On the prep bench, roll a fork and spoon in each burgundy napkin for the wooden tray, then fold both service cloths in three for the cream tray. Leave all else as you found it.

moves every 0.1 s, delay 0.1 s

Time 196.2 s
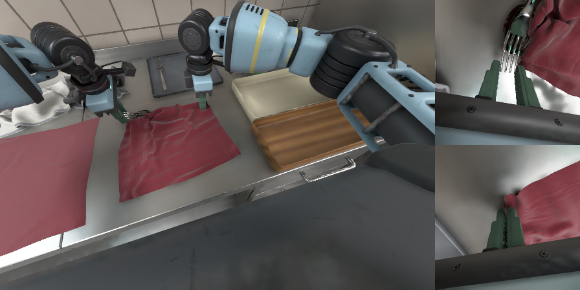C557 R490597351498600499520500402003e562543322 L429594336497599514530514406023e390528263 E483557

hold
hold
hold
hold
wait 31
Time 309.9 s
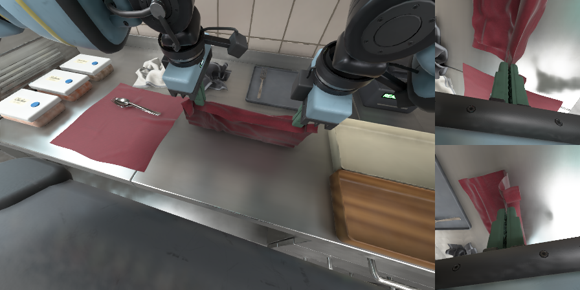C554 R546566310508597525472526408002e610527264 L491566326508597524472526407002e410516313 E517554

R492524475493500502500 L492524475494500502500
R493524475494500502500 L493524476494500502500
R493523476494500502500 L493523477494500502500
R494522478494500502500 L493522478494500502500
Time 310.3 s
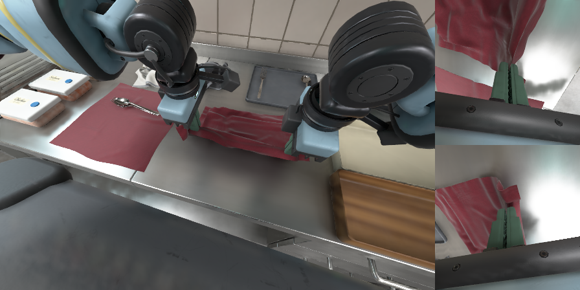C554 R543575300505599516472517406002e611532264 L488575317505598517472518406002e408520313 E517554

R494521479494500502500 L494521479494500502500
R494520480495500501500 L495520481495500501500
R495519483495500501500e500508500 L495519482495500501500e500506500
R495518485496500501500 L495518484496500501500
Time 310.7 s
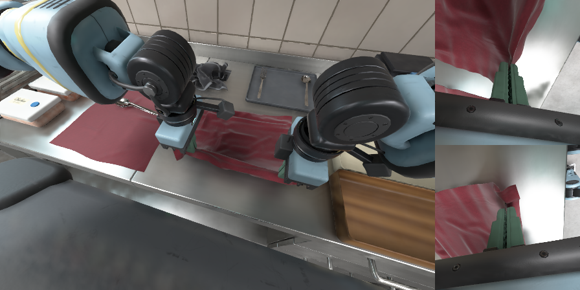C554 R540586289502600507471508405002e612538264 L485586306503600508471508405002e408525314 E517554

R496516486497500501500 L496517486497501501500
R496516487497500501500 L496516488497500501500
R497514490497500501500 L497513490497500501500
R498511492497500501500 L498511492497500501500
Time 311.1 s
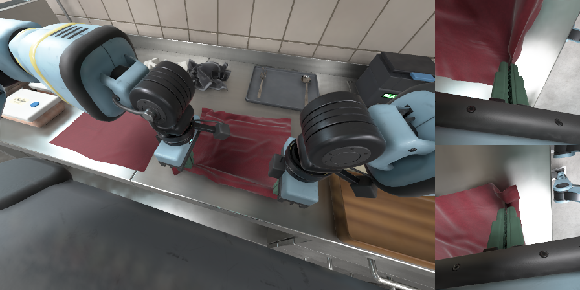C554 R538593283501600502471502404002e612542264 L483593299501600502471502404002e408528315 E517554

R499508494 L498508494
R499506495 L498506496
R499504497 L499505497
R499503498 L499504498
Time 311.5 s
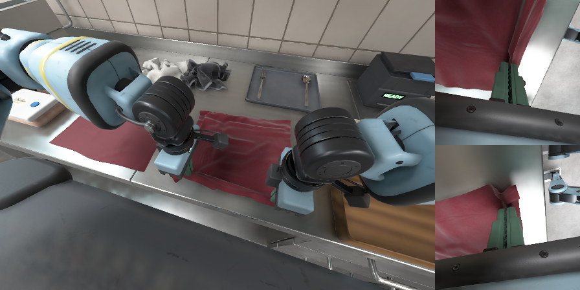C554 R537597280500600500471500404002e612545264 L482597297500600500471500404002e408530315 E517554

L500502499
hold
hold
hold
R500502500 L500503500
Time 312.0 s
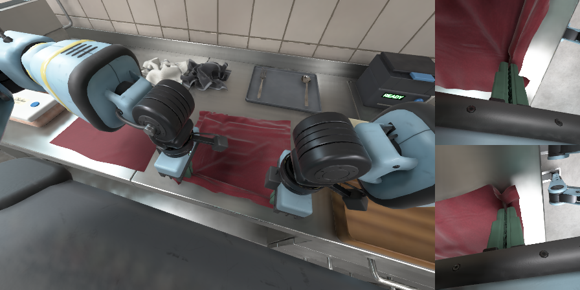C554 R537598280500600499471499404002e612546264 L482598296500600500471500404002e408531316 E517554

R500504500500500500510 L500504500500500500510
R500503499500500500506 L499504499500500500506
R499501498500500500503 L499502498
R499500497 L499500497
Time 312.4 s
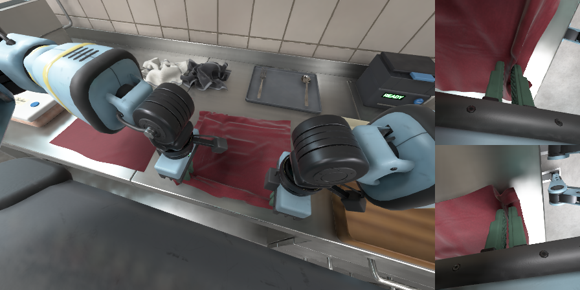C554 R537599279500600499471499404007e612546264 L482599296500600500471500404012e408532316 E517554

R499500497500500500506 L499500497500500500507
R500501497 L499500498
R499501497500500500507 L499500498500500500514
R499500497 L500500497
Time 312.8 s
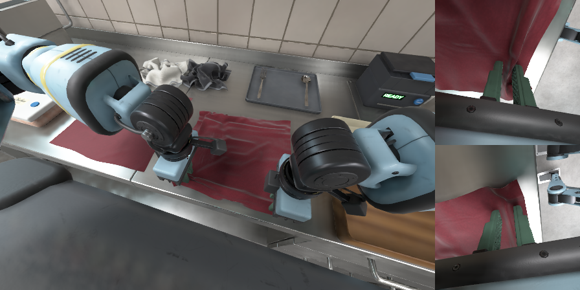C554 R536599278500600500471500404025e612546264 L481599294500600500471500404023e408532316 E517554

R499500497500500500506 L500500497500500500506
R500500497 L499500497
R499501498 L499500497
R499501499
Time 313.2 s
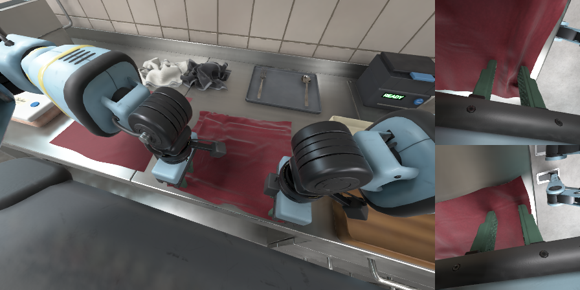C554 R536599277500600500471500404032e612546264 L481599293500600500471500404032e408532316 E517554

R500500499
hold
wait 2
R500497500 L500497500
R500492500 L500493500
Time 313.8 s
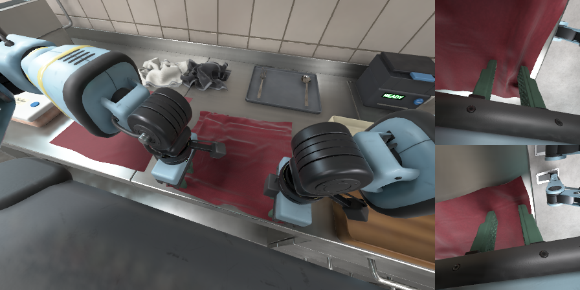C554 R536599276500600499471500404032e612547264 L481599293500600500471500404032e408532316 E517554

R500489500 L499491500
R500489500 L499491500
R500488500 L500490500
R500487500 L501490500
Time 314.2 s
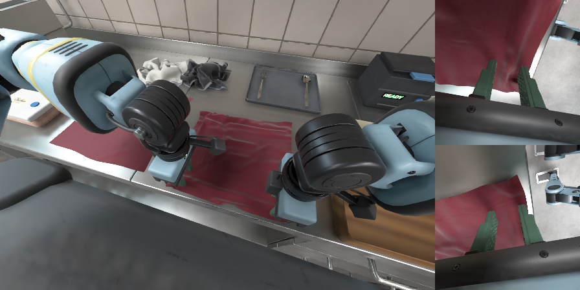C554 R536595276500600500471500404032e612544264 L481595293500600500471500404032e407530315 E517554

R500488500 L500489500e500491498
R500489500 L500489500e499490498
R500491500500501500500 L500490500
R500495500500504500500 L500491500
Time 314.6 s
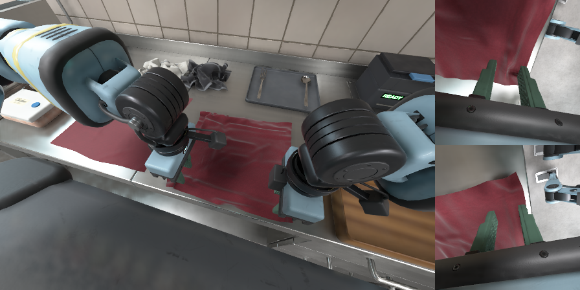C554 R536590276500600500471500404032e611541264 L481591293500600500471500404032e407527315 E517554

R501496502500509500500 L500491500
R502497504500514500500 L499493500
R504498507500516500500 L498493501
R506498509500517500500e502495497 L498493501
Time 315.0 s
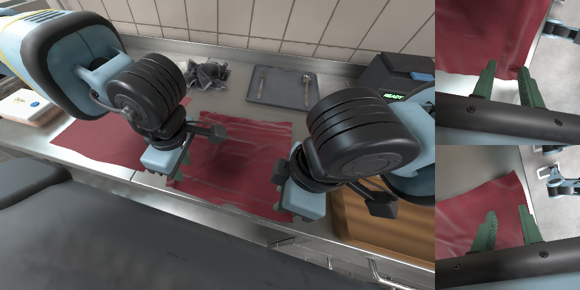C554 R536587277500600500461500408032e612540264 L481587293500600500471500404032e407524314 E517554

R507498512500518500500e504493496 L497493502
R509498515500518500500e504497496 L495493502
R510498519500517500500 L494493503
R512498522500517500500 L493494504
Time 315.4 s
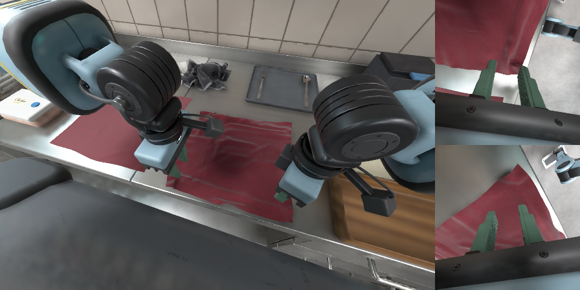C554 R539587282500600500436500424032e613538263 L479584294500600500471500404032e404523313 E517554

R514498525500518500500 L492494504
R515499527500518500500 L491494504500500500503
R517499529500518500500 L490494505
R518499532500518500500 L489495505
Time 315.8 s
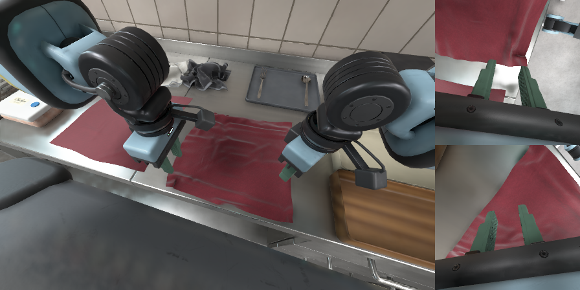C554 R544586292500600500419500441032e615538261 L477581295500600500471500404034e400523310 E517554

R519499534500517500500 L488495505
R520499535500517500500e499496501 L488495506
R520499537501517500500 L487496506
R520499538501516500500 L487497506
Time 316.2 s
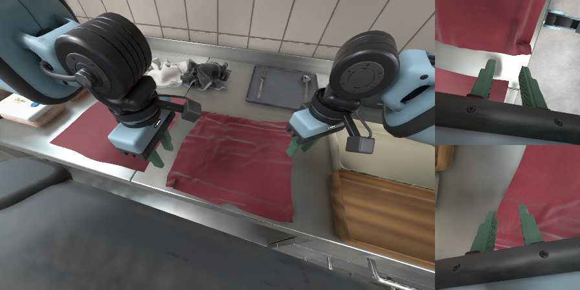C554 R554585308500600499405499468032e615538261 L471578298501600500471500404035e394524307 E517554

R521499538500515500500 L487497506
R522500539500515500500 L487497507e487499490
R522500539501515499500 L487498507
R521500538501514499500 L487498506500500501500
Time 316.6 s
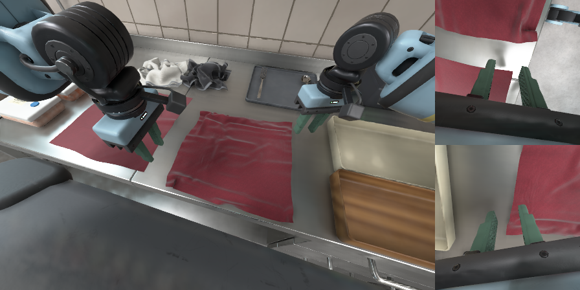C554 R563585322499600499401499489032e611538265 L466577300501600500471500404035e387524303 E517554

R520500537500513500500 L487499506
R520500536500512500500e479496514 L488499506
R519501534501511500500e478495514 L488499505
R517500533501511500500 L489499505
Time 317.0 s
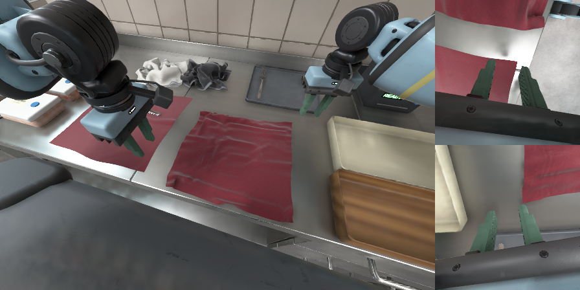C554 R573585341499600499401500513032e603537271 L460576303500600500471500404035e382526299 E517554

R516500530501510499500 L491500505
R513500526501508499500 L492500504
R508500515 L494500502
L498500501
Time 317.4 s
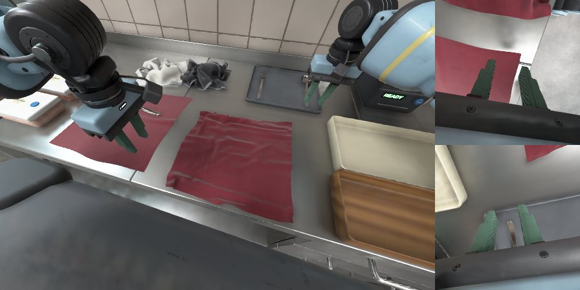C554 R580585352500600499404500527032e589536278 L456576305500600500471500404035e379528296 E517554

R500499501
R500500501
hold
hold
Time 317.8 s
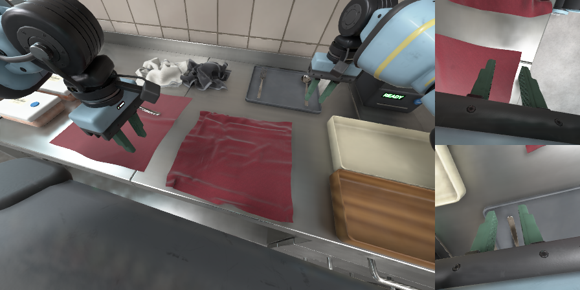C554 R581585355500600500404500529032e587536278 L455576306500600500471500404035e378528296 E517554

B508500500
B522500500
B537500500
B548500501
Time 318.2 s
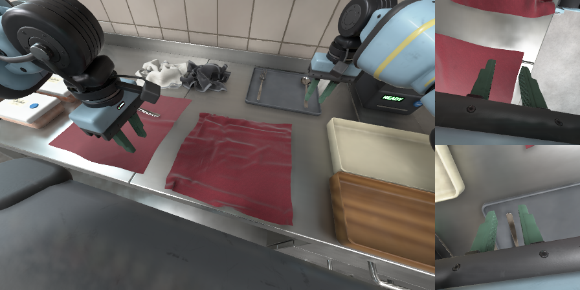C554 R582584355500600501404500528032e588536280 L455576306500600500471500404035e379528297 E517554

B553500501
B550500501
B540500500
B526500500
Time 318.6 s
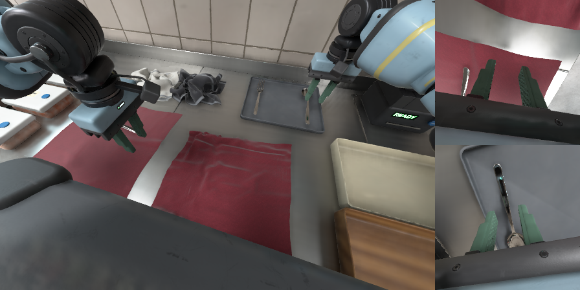C554 R581585355500600500404500528032e587536278 L455576305500600500471500404035e378528295 E517554

B510500500
hold
hold
hold
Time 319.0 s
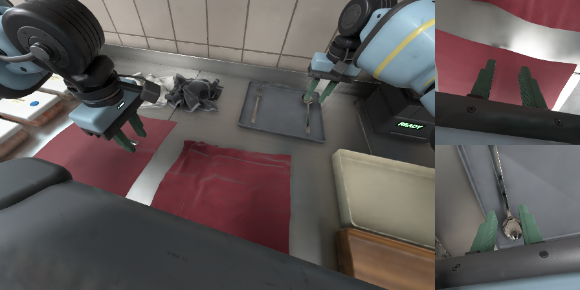C554 R581585355500600500404500528032e587536278 L455576305500600499471499404035e378528295 E517554

hold
hold
hold
hold
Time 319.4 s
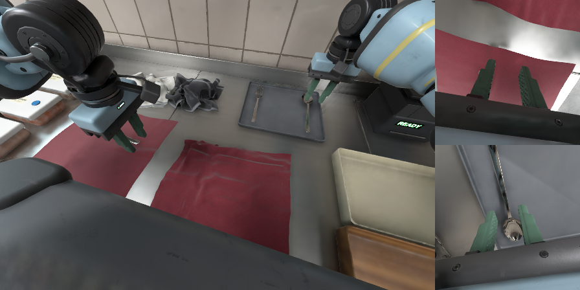C554 R581585355500600500404500528032e587536278 L455576305500600500471500404035e378528295 E517554

R500505500500500500497
R500510501
R501513501
R500514501
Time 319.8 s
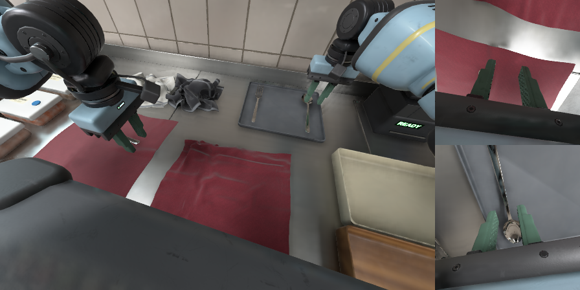C554 R581587355500600500404500528029e588537278 L455576305500600500471500404035e378528296 E517554

R500516501
R500516501
R501514501
R501511501
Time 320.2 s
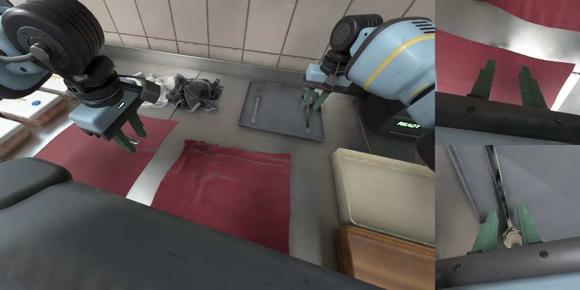C554 R582593355500600500404500528029e587541279 L455576305500600500471500404035e378528296 E517554

R500506501
hold
hold
R501500500500500500471
